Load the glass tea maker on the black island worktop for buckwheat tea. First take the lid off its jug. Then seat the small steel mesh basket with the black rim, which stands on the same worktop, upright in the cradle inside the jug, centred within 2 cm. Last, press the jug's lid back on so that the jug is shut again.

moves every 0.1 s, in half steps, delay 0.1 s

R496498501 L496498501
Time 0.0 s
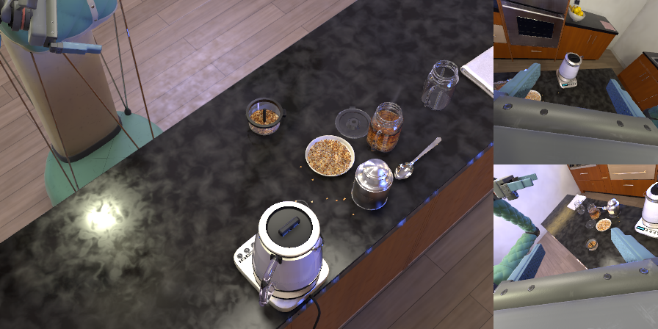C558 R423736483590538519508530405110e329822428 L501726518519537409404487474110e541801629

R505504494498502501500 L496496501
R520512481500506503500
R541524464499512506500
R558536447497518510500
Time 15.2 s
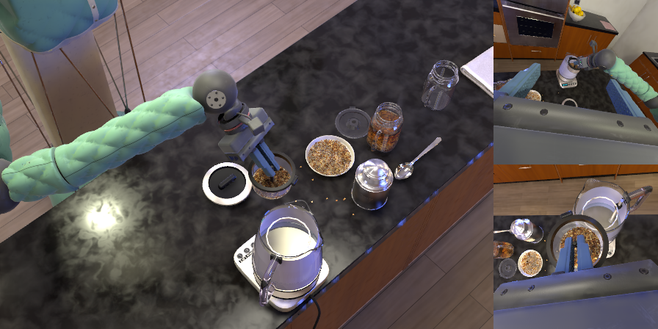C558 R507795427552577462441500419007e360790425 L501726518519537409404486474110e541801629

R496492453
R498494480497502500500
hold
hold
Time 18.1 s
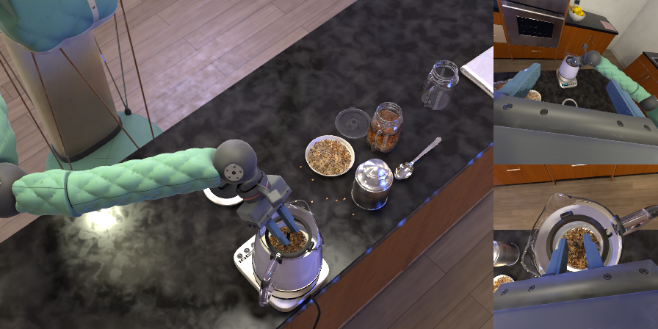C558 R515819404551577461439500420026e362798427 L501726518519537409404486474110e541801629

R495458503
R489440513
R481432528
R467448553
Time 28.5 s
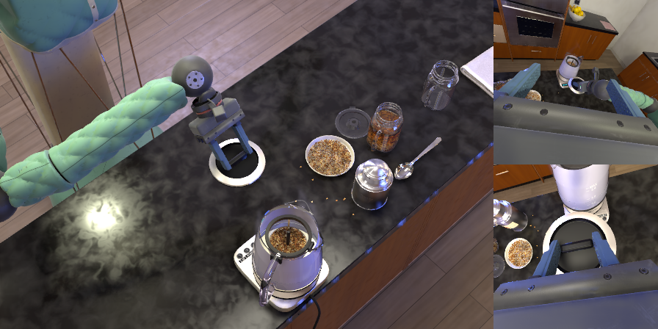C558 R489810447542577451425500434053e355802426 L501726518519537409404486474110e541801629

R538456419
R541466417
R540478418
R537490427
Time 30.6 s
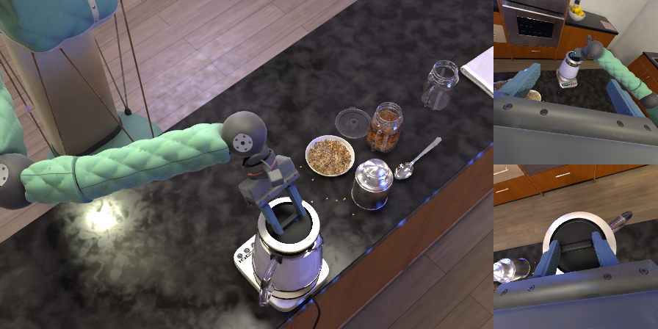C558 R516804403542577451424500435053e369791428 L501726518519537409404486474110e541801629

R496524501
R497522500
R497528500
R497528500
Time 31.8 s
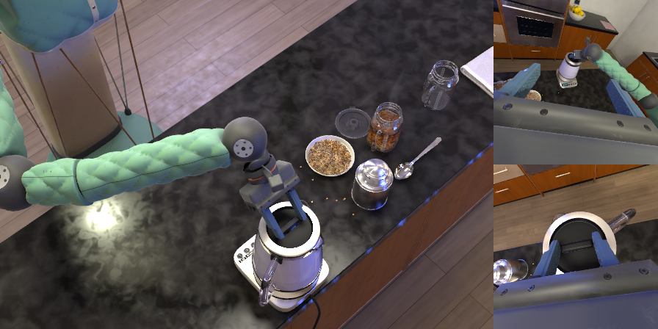C558 R516807403542576451424500435053e369793429 L501726518519537409404486474110e541801629

hold
hold
hold
R496494501
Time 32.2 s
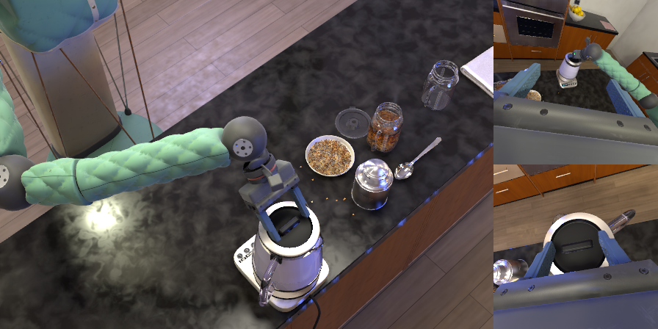C558 R516806403542576451424500435072e369793429 L501726518519537409404486474110e541801629

R494480502
R493462505500500500505
R488440511
R481424518500500500515
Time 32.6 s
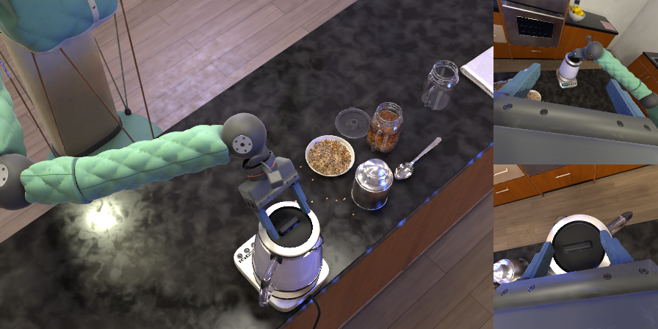C558 R515803403542576451424500435077e369791428 L501726518519537409404486474110e541801629

R473416527
R467416536500500500513
R467422536
R468428535502500499505
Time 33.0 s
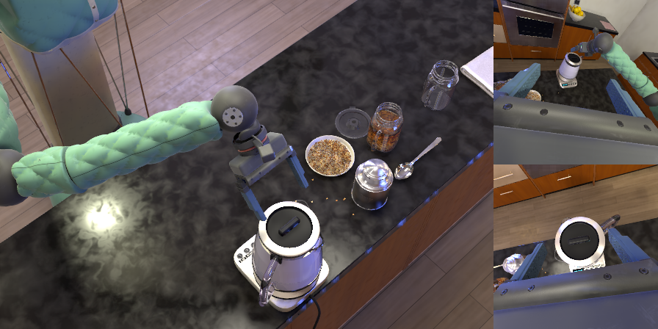C558 R511786409542576451424500435105e367784426 L501726518519537409404486474110e541801629

R476448525
R483466514
R491482509
R495494503
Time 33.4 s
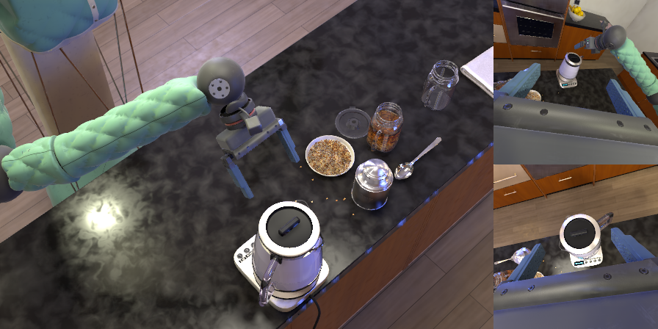C558 R506775414542576451424500435110e366779425 L501726518519537409404487474110e541801629

hold
hold
hold
R496496501
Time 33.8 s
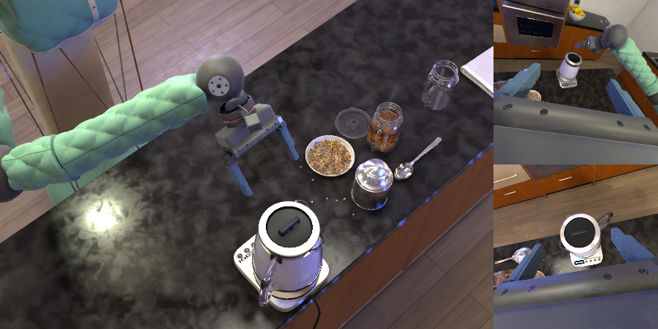C558 R506774415542577451424500435110e366779425 L501726518519537409404486474110e541801629

hold
hold
hold
hold
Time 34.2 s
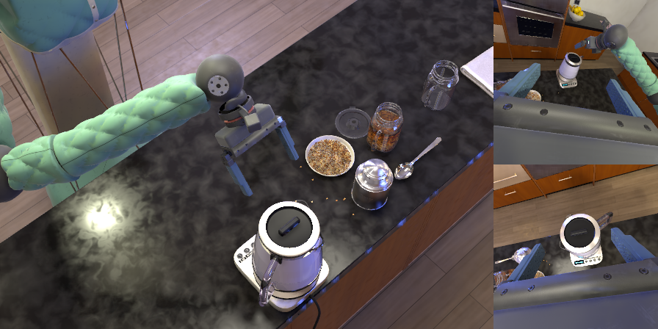C558 R506774415542577451424500435110e366779425 L501726518519537409404486474110e541801629

done
